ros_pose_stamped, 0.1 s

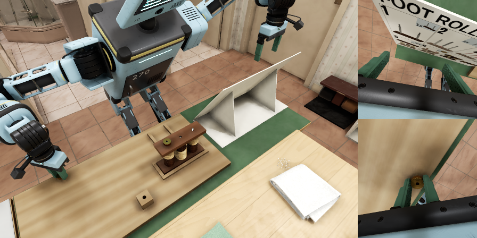R 313 -532 34, 0 0 -100, -81 -59 0, 25. L 483 343 252, 0 0 -100, 0 -100 0, 110. Base. Camera 900 -457 702, -56 44 -71, 64 77 -2
right_pose: {position: {x: 0.3130, y: -0.5320, z: 0.0338}, orientation: {x: 0.892, y: -0.452, z: -0.001, w: 0.001}}
right_gripper: {position: 0.0245}
left_pose: {position: {x: 0.4827, y: 0.3428, z: 0.2520}, orientation: {x: 1.000, y: 0.000, z: 0.000, w: 0.000}}
left_gripper: {position: 0.1100}
base: {forward: 0.0000, left: 0.0000, turn_left: 0.000}

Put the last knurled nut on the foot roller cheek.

right_pose: {position: {x: 0.3157, y: -0.5263, z: 0.0568}, orientation: {x: 0.898, y: -0.441, z: -0.001, w: 0.001}}
right_gripper: {position: 0.0014}
base: {forward: -0.0001, left: -0.0002, turn_left: 0.000}
